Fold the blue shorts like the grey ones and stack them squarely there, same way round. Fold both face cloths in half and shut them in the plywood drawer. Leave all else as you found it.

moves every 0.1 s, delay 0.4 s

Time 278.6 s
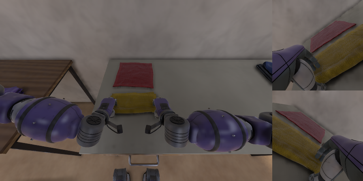C552 R527614304500597525502475597043t515518624i521576625m504575625r488576622e602567263 L470613305501597525499525403043t515482624i521424625m504424626r487425621e399548278 E500552

R500500493494500500500 L500500493494500500500
R500501493493500500500e500495503 L500500492493500500500
R500501492493500500500 L500500492493500500500
R500501492493500500500 L500501493493500500500
R500500493494500500500 L500501493494500500500
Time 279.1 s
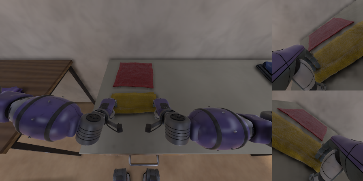C552 R527614302500598518501482598043t515518624i521576626m504575625r488576622e602566264 L470614303501598518499518402042t515482624i521425625m504425626r487424621e398547278 E500552

R500500494495500500500 L500500493495500500500
L500500496497500500500
hold
hold
R500492507495500500500 L499492508496500501500e500486504
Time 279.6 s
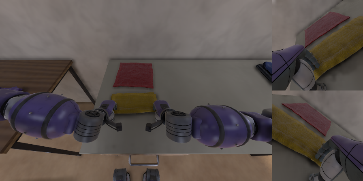C552 R527614298500600506502494600043t515518624i521576626m504575625r488576622e602565265 L470614299500600506499506400042t515482624i521425625m504425626r487424621e398545278 E500552

R500484515491500500500 L499484515492500501500
R500481522491500500500 L500480522491500500500
R500483524494499500500 L501483524493500500500
R500483527 L500483527
R500485527500500500500e497488511 L500485527500500500500
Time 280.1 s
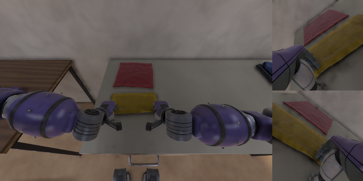C552 R527613298500600502502498600043t515518624i521576626m504575625r488576622e602564266 L470613299500600502499502400042t515482624i521425625m504425626r487424621e397543278 E500552

R500487529e496489511 L499487529502500499500e502488503
R500489531502500500500e496492509 L500490530
R500491533e494494509 L500491533502500500500
R500494533502500500500e493495509 L500493534
R500495535502501500500e491496510 L499495535502500500500
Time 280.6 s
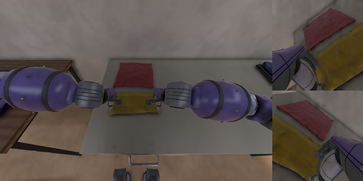C552 R527604310500600492501508600043t515518624i521576626m504575625r488576622e601557272 L470604311500600492499492400042t515482624i521425625m504425626r487424621e397534280 E500552

R500496537502501500500e490496510 L499496537502501500500
R499497537502500500500 L500497537502501500500
R500497537502500500500 L500497537
R500497538 L500498536502500500500
R500497538502501500500 L499497538
